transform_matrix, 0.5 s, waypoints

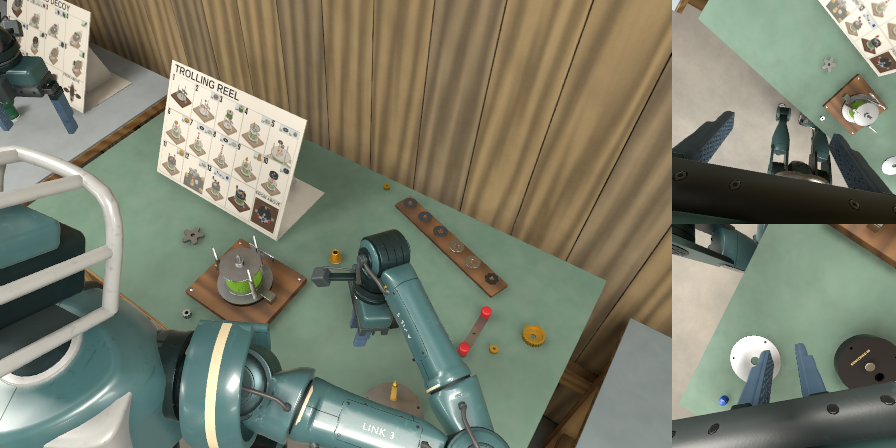R 226 -367 160, -10 18 -98, 97 26 -5, 26. L 438 208 415, -1 0 -100, 0 -100 0, 110. Base. Camera -223 -403 990, 64 9 -77, 11 -99 -3
right matrix: -0.243 0.965 -0.098 0.226 0.950 0.257 0.176 -0.367 0.196 -0.051 -0.979 0.160; gripper: 0.026
left matrix: 1.000 0.001 -0.006 0.438 0.001 -1.000 -0.004 0.208 -0.006 0.004 -1.000 0.415; gripper: 0.110
base: 0.000 0.000 0.000

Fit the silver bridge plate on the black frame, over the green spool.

right matrix: -0.011 1.000 -0.008 0.177 0.985 0.013 0.172 -0.441 0.172 -0.006 -0.985 0.114
left matrix: 1.000 0.001 -0.005 0.438 0.001 -1.000 -0.003 0.208 -0.005 0.003 -1.000 0.415
